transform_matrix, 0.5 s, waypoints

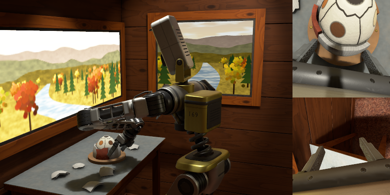R 521 -379 127, 57 1 -82, -73 -46 -51, 83. L 364 129 45, 57 13 -81, 14 -99 -7, 108. Base. Camera -762 1296 631, 61 -77 -18, -79 -62 -1
right matrix: 0.381 -0.729 0.569 0.521 -0.890 -0.457 0.010 -0.379 0.253 -0.510 -0.822 0.127; gripper: 0.083
left matrix: 0.807 0.138 0.574 0.364 0.073 -0.988 0.135 0.129 0.586 -0.066 -0.808 0.045; gripper: 0.108
base: 0.000 0.000 0.000

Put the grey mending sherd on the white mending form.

right matrix: 0.381 -0.729 0.569 0.520 -0.890 -0.457 0.010 -0.379 0.253 -0.510 -0.822 0.127
left matrix: 0.807 0.137 0.574 0.356 0.072 -0.988 0.134 0.128 0.586 -0.066 -0.808 0.051; gripper: 0.110
